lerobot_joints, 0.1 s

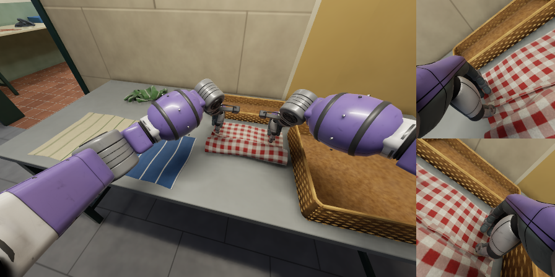R joints 111 26 -94 72 53 -57 59, 684 -102 56, 1 -1 -100, 100 0 1, 23, tips 15 28 125, 21 65 125, 4 66 125, -13 66 122. L joints 89 21 -54 72 32 -72 40, 685 105 57, 0 -1 -100, -100 0 0, 22, tips 15 -28 124, 21 -65 126, 4 -65 125, -12 -66 122. Torso joints 386. Base. Head 14 43. Camera 181 21 471, 71 18 -68, 25 -97 0
{"right_j1.pos": 110.9, "right_j2.pos": 26.0, "right_j3.pos": -93.8, "right_j4.pos": 72.2, "right_j5.pos": 52.8, "right_j6.pos": -57.5, "right_j7.pos": 58.8, "right_grip.pos": 24, "right_thumb_x.pos": 15.2, "right_thumb_y.pos": 27.8, "right_thumb_z.pos": 124.7, "right_index_x.pos": 21.1, "right_index_y.pos": 65.2, "right_index_z.pos": 125.0, "right_middle_x.pos": 4.1, "right_middle_y.pos": 65.9, "right_middle_z.pos": 125.1, "right_ring_x.pos": -12.7, "right_ring_y.pos": 66.0, "right_ring_z.pos": 121.5, "left_j1.pos": 89.3, "left_j2.pos": 20.6, "left_j3.pos": -54.0, "left_j4.pos": 72.0, "left_j5.pos": 32.0, "left_j6.pos": -72.3, "left_j7.pos": 40.1, "left_grip.pos": 23, "left_thumb_x.pos": 14.9, "left_thumb_y.pos": -27.9, "left_thumb_z.pos": 124.2, "left_index_x.pos": 20.9, "left_index_y.pos": -65.3, "left_index_z.pos": 125.8, "left_middle_x.pos": 4.2, "left_middle_y.pos": -65.4, "left_middle_z.pos": 125.0, "left_ring_x.pos": -12.3, "left_ring_y.pos": -66.0, "left_ring_z.pos": 121.5, "t1.pos": 386.1, "forward.pos": 0.0, "left.pos": 0.0, "turn_left.pos": 0.0, "pan.pos": 14.4, "tilt.pos": 43.1}

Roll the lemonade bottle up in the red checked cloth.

{"right_j1.pos": 113.5, "right_j2.pos": 26.5, "right_j3.pos": -94.3, "right_j4.pos": 74.3, "right_j5.pos": 54.6, "right_j6.pos": -59.3, "right_j7.pos": 59.1, "right_grip.pos": 24, "right_thumb_x.pos": 15.1, "right_thumb_y.pos": 27.9, "right_thumb_z.pos": 124.7, "right_index_x.pos": 20.9, "right_index_y.pos": 65.6, "right_index_z.pos": 125.0, "right_middle_x.pos": 4.1, "right_middle_y.pos": 65.8, "right_middle_z.pos": 125.0, "right_ring_x.pos": -12.9, "right_ring_y.pos": 66.2, "right_ring_z.pos": 121.6, "left_j1.pos": 90.6, "left_j2.pos": 21.8, "left_j3.pos": -53.0, "left_j4.pos": 74.0, "left_j5.pos": 33.3, "left_j6.pos": -74.9, "left_j7.pos": 39.5, "left_grip.pos": 24, "left_thumb_x.pos": 14.9, "left_thumb_y.pos": -27.4, "left_thumb_z.pos": 124.3, "left_index_x.pos": 20.9, "left_index_y.pos": -65.2, "left_index_z.pos": 125.8, "left_middle_x.pos": 4.2, "left_middle_y.pos": -65.9, "left_middle_z.pos": 125.8, "left_ring_x.pos": -12.3, "left_ring_y.pos": -65.4, "left_ring_z.pos": 121.5, "t1.pos": 386.4, "forward.pos": 0.1, "left.pos": -0.2, "turn_left.pos": 0.0, "pan.pos": 14.4, "tilt.pos": 43.0}
